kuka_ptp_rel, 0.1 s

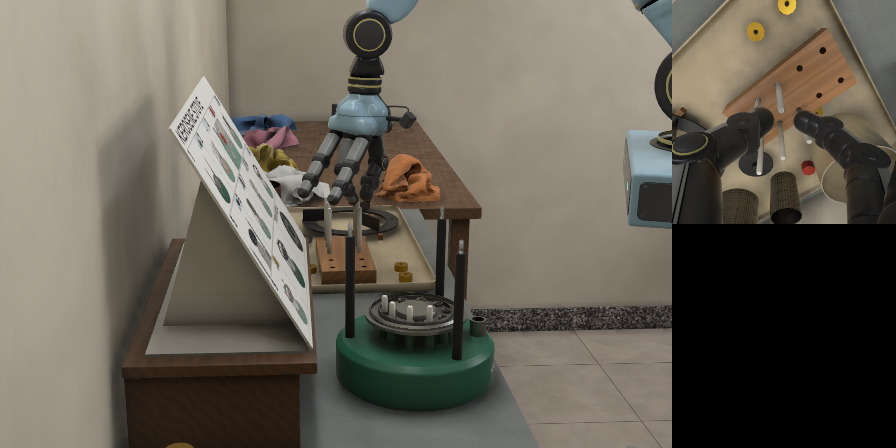R joints 23 31 29 119 -19 34 -51, 629 32 950, 3 7 -100, 35 93 7, 18, tips 0 -22 176, 30 121 160, 0 19 178, -30 125 157. Torso joints 523. Base. Camera 241 1598 1369, 25 -92 -29, -96 -27 0

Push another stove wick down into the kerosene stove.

PTP_REL {A1 -0.24, A2 0.36, A3 -0.26, A4 0.00, A5 -0.25, A6 -0.34, A7 0.19}
GRIP(18.1)
